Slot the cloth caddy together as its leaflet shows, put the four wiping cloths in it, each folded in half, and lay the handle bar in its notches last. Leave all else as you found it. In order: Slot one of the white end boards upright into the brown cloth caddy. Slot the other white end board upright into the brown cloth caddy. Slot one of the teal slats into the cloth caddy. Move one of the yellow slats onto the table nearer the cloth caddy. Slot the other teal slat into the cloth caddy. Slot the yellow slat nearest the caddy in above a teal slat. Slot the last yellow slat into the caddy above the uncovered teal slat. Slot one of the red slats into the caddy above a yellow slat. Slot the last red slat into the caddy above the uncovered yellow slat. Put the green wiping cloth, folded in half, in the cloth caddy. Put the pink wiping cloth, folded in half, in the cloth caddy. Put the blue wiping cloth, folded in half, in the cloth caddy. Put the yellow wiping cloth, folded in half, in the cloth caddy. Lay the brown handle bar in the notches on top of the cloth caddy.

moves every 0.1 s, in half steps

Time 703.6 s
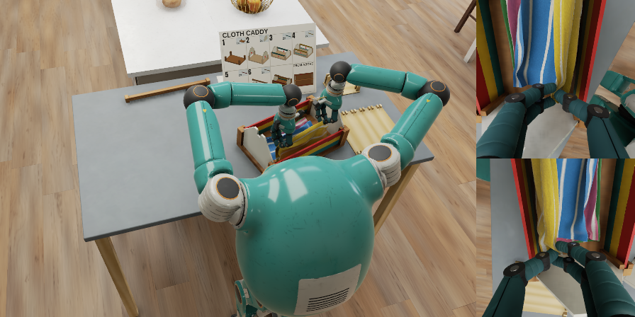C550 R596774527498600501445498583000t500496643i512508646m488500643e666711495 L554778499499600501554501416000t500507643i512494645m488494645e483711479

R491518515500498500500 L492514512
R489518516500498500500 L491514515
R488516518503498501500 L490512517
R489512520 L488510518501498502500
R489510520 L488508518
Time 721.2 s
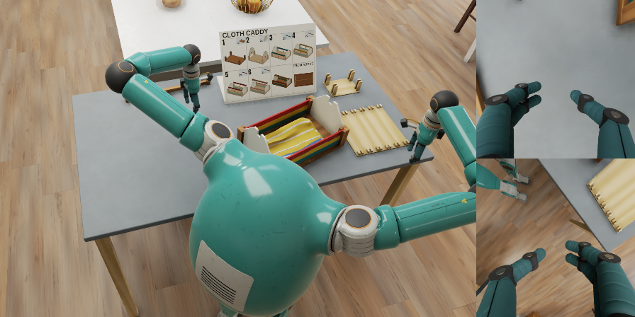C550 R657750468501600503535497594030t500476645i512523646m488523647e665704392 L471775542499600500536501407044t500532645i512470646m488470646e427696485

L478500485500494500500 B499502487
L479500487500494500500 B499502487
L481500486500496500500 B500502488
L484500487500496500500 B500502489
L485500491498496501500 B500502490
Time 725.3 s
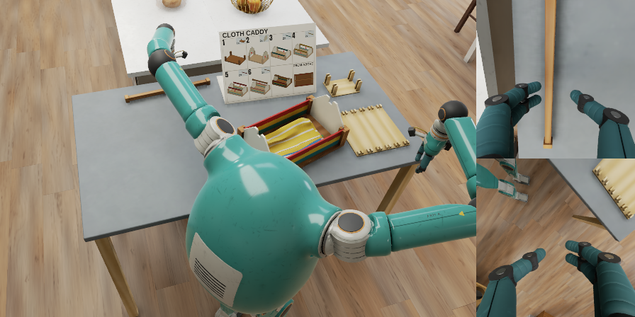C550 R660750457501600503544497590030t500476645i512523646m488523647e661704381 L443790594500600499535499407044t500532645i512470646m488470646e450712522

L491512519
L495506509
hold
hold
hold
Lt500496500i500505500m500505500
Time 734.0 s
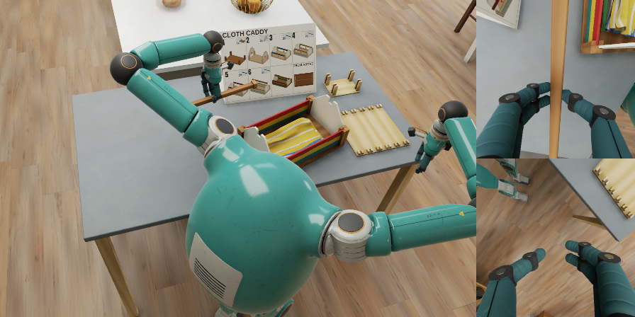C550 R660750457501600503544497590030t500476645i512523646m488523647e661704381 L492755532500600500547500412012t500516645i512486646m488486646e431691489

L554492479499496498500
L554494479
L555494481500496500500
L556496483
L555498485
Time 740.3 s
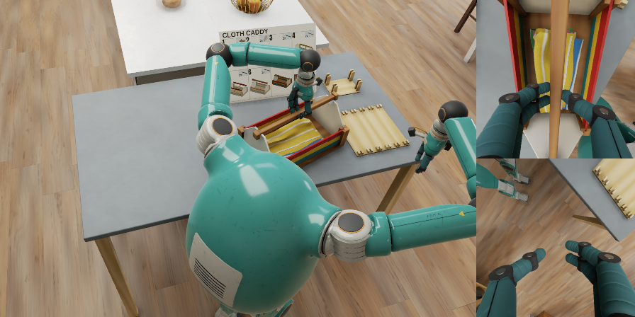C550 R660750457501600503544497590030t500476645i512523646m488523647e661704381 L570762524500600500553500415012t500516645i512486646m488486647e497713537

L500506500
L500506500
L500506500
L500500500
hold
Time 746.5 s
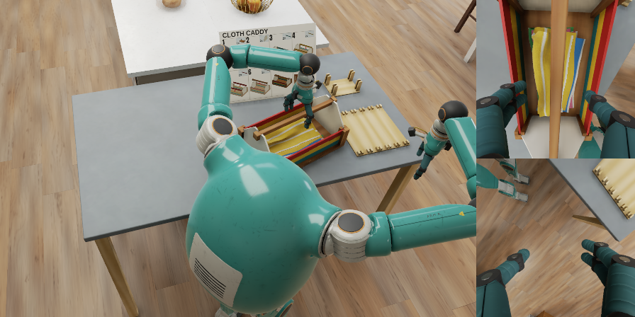C550 R660750457501600503544497590081t500450646i512548647m488548647e661704381 L570766524500600500553500415090t500554646i512447647m488447647e497715537

Rt500478500i500522500m500518500 Lt500515499i500487500m500487500
Rt500488500m500510500 Li500489499m500489499
Rt500495500m500506500 Lt500503500
Rt500498500
Lt500501500
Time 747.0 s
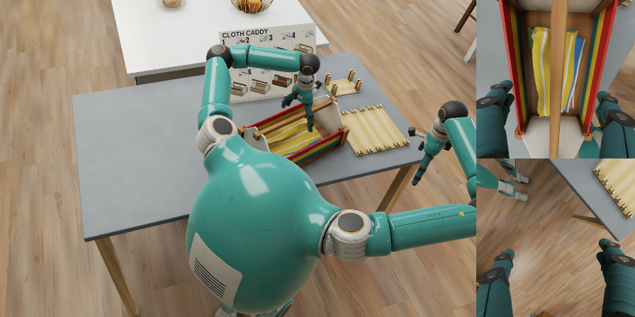C550 R660750457501600503544497590126t500424646i512574647m488574647e661704381 L570766524500600500553500415126t500575646i512426647m488426646e497715537

hold
Rt500501500 L500498500
L500496500
L500490500
L500482500
L500476500
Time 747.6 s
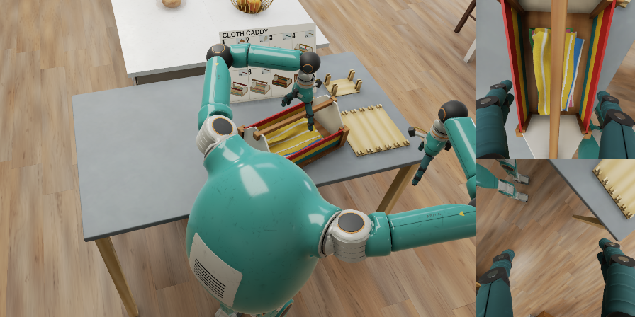C550 R660750457501600503544497590126t500425646i512574647m488574647e661704381 L570764524500600500553500415126t500575646i512426646m488426646e497714537

L502470499
L503464497
L503460492
L502460490
L503460486
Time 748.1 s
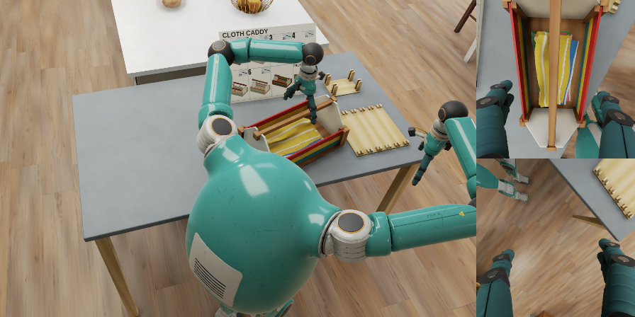C550 R660750457501600503544497590126t500425646i512574647m488574647e661704381 L570755523500600500553500415126t500575646i512426646m488426646e498710537

L505462482
L507464480
L507464480
L509468476e514468492
L512472473e515462489
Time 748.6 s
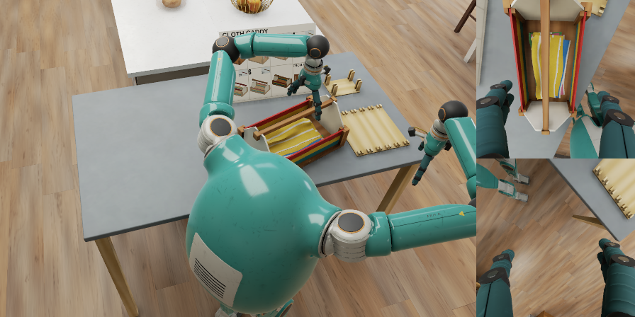C550 R660750457501600503544497590126t500425646i512574647m488574647e661704381 L572744517500600500553500415126t500575646i512426646m488426646e502704535

L513476470498500501500e518474490
L516480467e523484492
L517486464e524476490
L519488463e523472488
L519484463e525476487
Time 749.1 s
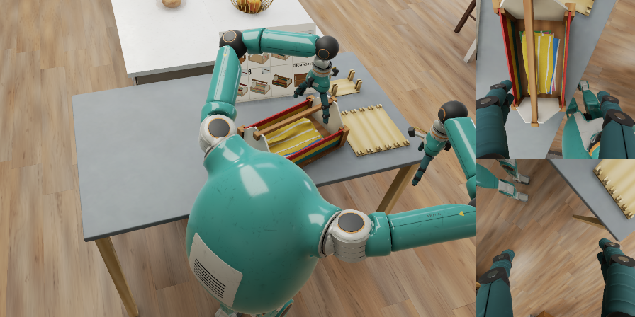C550 R660750457501600503544497590126t500425646i512574647m488574647e661704381 L577739508499600500553500415126t500575646i512426646m488426646e508697532

L519486463
L518488466
L517488469
L515490474e519486489
L511492480e510480489
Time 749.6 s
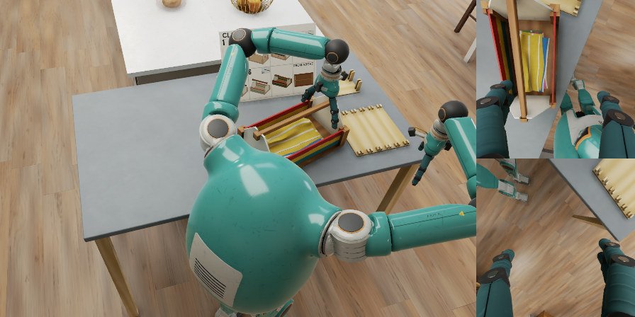C550 R660750457501600503544497590126t500425646i512574647m488574647e661704381 L582736499499600500553500415126t500575646i512426646m488426646e515693529

L506494484e504480489
L505496491e501486493
L503498497
hold
hold
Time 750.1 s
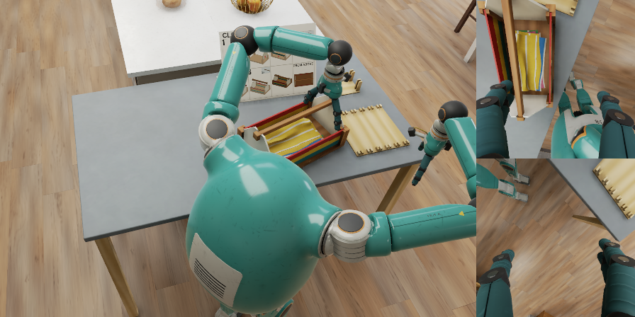C550 R660750457501600503544497590126t500425646i512574647m488574647e661704381 L583735497499600500553500415126t500575646i512426646m488426646e516690528

L500498500
hold
hold
hold
hold
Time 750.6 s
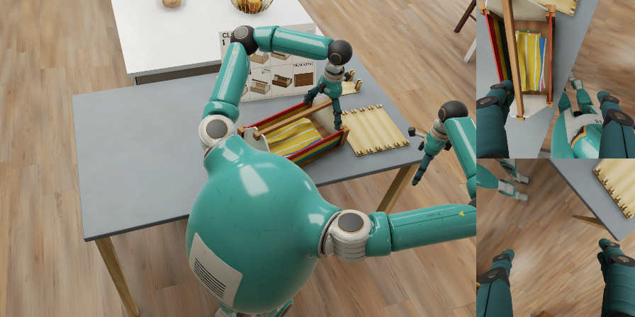C550 R660750457501600503544497590126t500425646i512574647m488574647e661704381 L583735497499600500553500415126t500575646i512426646m488426646e516690528

hold
hold
hold
hold
hold
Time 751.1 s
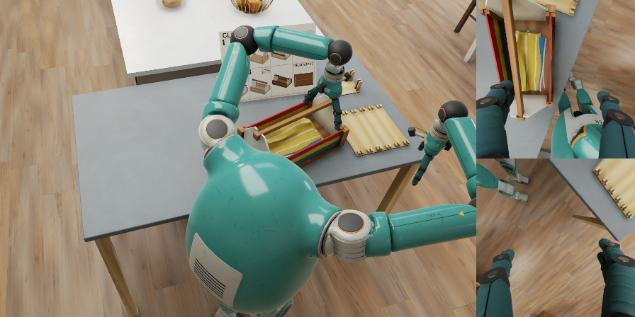C550 R660750457501600503544497590126t500425646i512574647m488574647e661704381 L583735497499600500553500415126t500575646i512426646m488426646e516690528

done
